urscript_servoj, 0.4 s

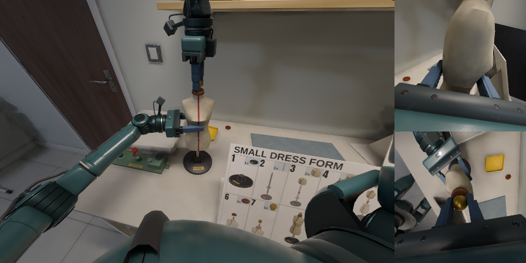R joints 142 18 -133 79 -39 85 162, 489 -134 392, 0 -1 -100, 84 -54 1, 28. L joints 56 11 -59 70 135 -55 100, 486 -139 250, -20 -98 -1, -98 20 0, 63. Torso joints 411. Base. Head -16 41. Camera 110 -23 547, 72 -21 -66, -28 -96 0
servoj([2.4718, 0.3135, -2.3179, 1.3724, -0.6808, 1.4817, 2.8220]) # right
rq_move(191) # right
servoj([0.9856, 0.1948, -1.0306, 1.2219, 2.3531, -0.9590, 1.7374]) # left
rq_move(109) # left
set_torso([0.411])
set_base([0.000, 0.000, 0.0000])
set_head([-0.2789, 0.7200])

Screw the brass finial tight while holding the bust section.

servoj([2.4726, 0.3148, -2.3222, 1.3794, -0.6803, 1.4742, 2.8375]) # right
rq_move(254) # right
servoj([0.9844, 0.1992, -1.0307, 1.2306, 2.3515, -0.9482, 1.7420]) # left
rq_move(131) # left
